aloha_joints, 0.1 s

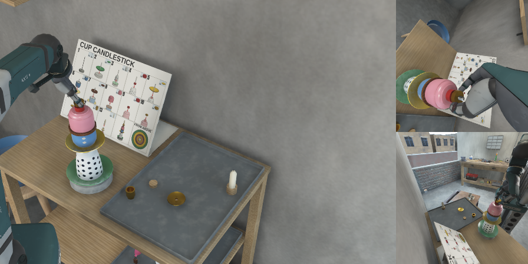R joints -76 0 100 49 -48, 194 468 319, 45 -4 -89, -39 89 -24, 15, tips 15 25 124, 15 68 125, 7 43 74. Torso joints 501. Base. Camera 422 -650 1121, 8 76 -64, 100 -9 3
[-1.324, 0.004, 1.744, 0.849, -0.845, 0.16, 0.015, 0.025, 0.124, 0.015, 0.068, 0.125, 0.007, 0.043, 0.074, 0.501, 0.000, 0.000, 0.000]

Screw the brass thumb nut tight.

[-1.290, 0.080, 1.630, 0.986, -0.426, 0.00, 0.016, 0.032, 0.123, 0.017, 0.059, 0.123, 0.007, 0.043, 0.071, 0.501, 0.000, 0.000, -0.001]
